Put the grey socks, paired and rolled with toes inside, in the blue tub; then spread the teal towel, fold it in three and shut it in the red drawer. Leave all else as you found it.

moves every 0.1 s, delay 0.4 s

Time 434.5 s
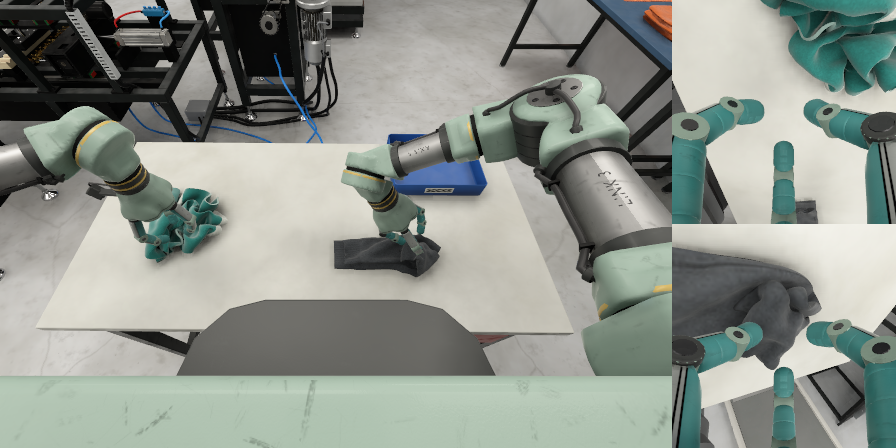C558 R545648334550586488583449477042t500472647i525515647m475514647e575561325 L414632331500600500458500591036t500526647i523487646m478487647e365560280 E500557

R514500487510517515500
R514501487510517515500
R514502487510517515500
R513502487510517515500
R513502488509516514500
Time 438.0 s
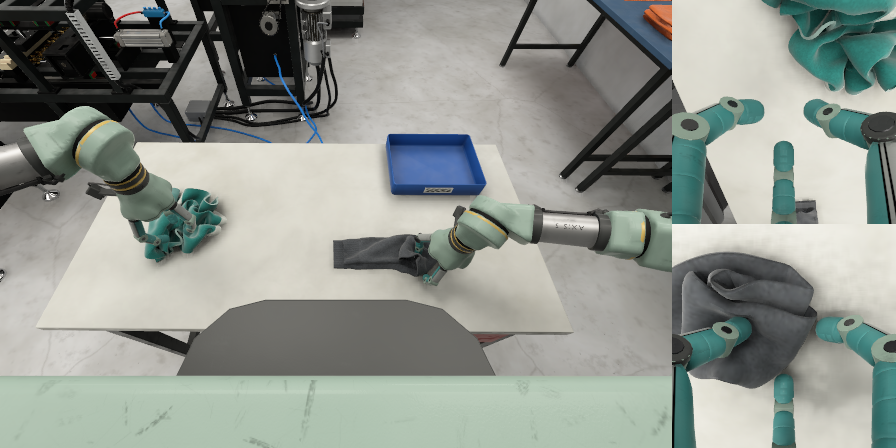C558 R557663325488598513565518426058t500463647i532518647m468518647e623580288 L413632331500600500458500591036t500526647i523487646m478487647e365560281 E500557

R498500501t500527488i469482482m531482482
R498500501t500523490i475485485m525486485
R498500501t500515495i486492493m514492493
R499500501t500515495i486492493m514492493
R499501501i485492492
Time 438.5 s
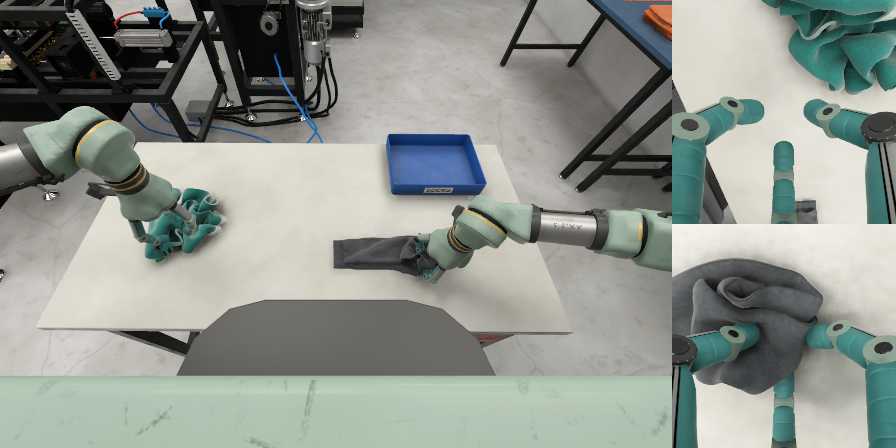C558 R556663326488598513565518426031t500474644i519511643m481511643e623580289 L413632331500600500458500591036t500526647i523487646m478487647e365560281 E500557

R499501501t500517492i482490489m517490489
R499501502t500515493i486491492m514491492
R498501502t500517492i483490490m517490490
hold
R498501502t500520489i480488485m520488485
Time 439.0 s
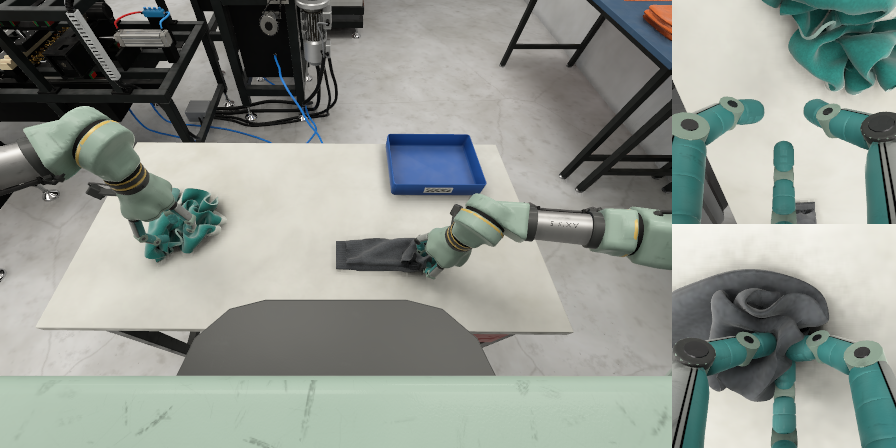C558 R555663326488598513565518426007t500485643i508505640m492505640e622580290 L413632331500600500458500591036t500526647i523487646m478487647e365560281 E500557

Rt500520488i479487484m522487484
R498500502t500520488i478487484
hold
R498501502m522486483
Rt500520488i478486483
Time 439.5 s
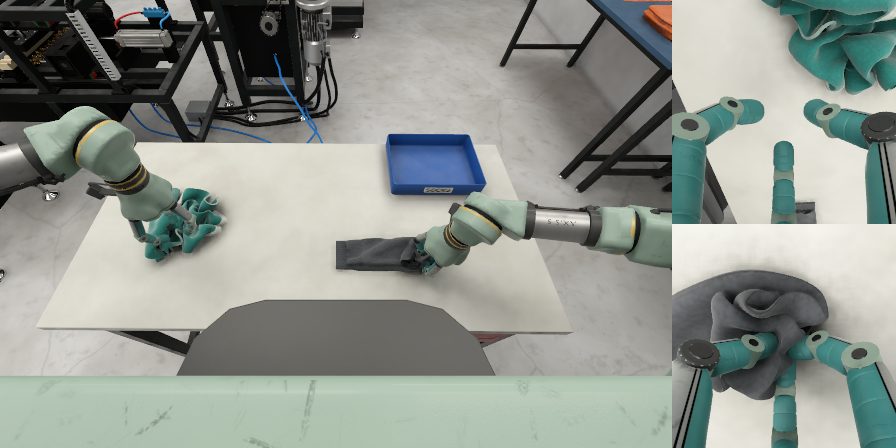C558 R555663327488598513565518426006t500486644i508506642m492506642e621580290 L413632331500600500458500591036t500526647i523487646m478487647e365560281 E500557

R498500501
hold
hold
R500501500
hold
